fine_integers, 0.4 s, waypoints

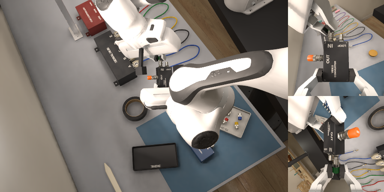R 564 -47 284, -35 27 -90, 75 -50 -44, 13. L 576 41 243, 5 -87 -50, -92 15 -37, 48. Camera 689 446 1096, -4 -43 -90, -93 34 -12
56429,-4679,28422,-23947,-12771,2685,1278,57642,4117,24318,13228,-19386,11695,4775

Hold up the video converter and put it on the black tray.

56601,-4192,28160,-23929,-12765,2673,31,57639,4109,24319,13260,-19377,11694,3753
